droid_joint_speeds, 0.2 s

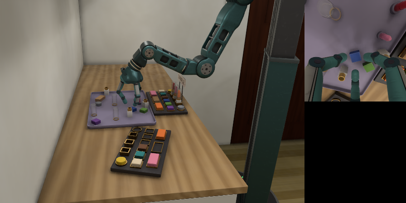R joints -29 18 97 -9 -76 -168, 489 209 52, 0 0 -100, -96 -28 0, 41, tips 0 -29 152, 25 15 152, -25 14 152. Torso joints 662. Base. Camera 90 1280 510, 25 -89 -37, -96 -28 2

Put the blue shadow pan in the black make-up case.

[-0.01, -0.01, -0.04, -0.01, 0.05, 0.02, 0.72, 0.000, 0.000, 0.000, 0.000, 0.000, 0.000, 0.000, 0.000, 0.000, 0.000, 0.000, 0.000, 0.00]
